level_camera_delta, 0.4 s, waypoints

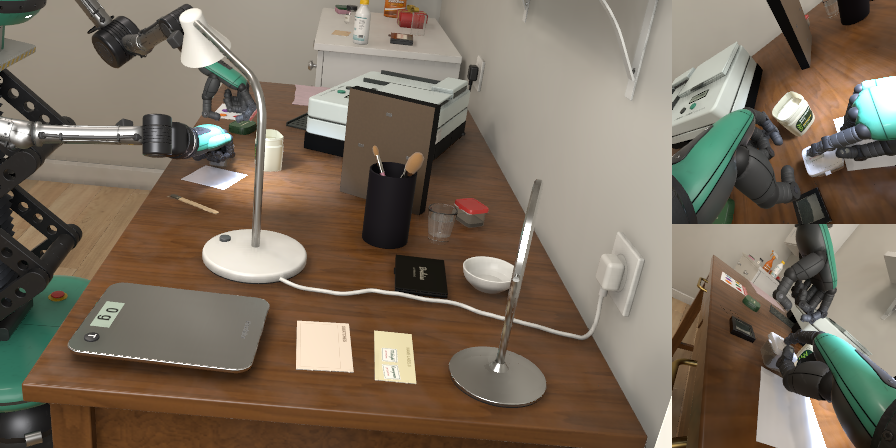R -195 521 1399, 24 86 45, 39 -51 76, 0, tips 33 78 95, 29 114 119, 5 40 64, -10 37 59, -22 38 55. L -182 454 1487, 3 99 -11, -100 4 6, 17, tips 17 -24 106, 17 -70 108, 7 -43 74, -10 -40 66, -22 -39 59. Base. Camera 529, 4 41 91, 100 -9 0

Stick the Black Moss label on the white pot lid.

R500503500499500501500t500500500i500492503m500500500r500500500l500500500 L500500500500500500501t500500500i500500500m500500499r500500500l500500499 B500500500
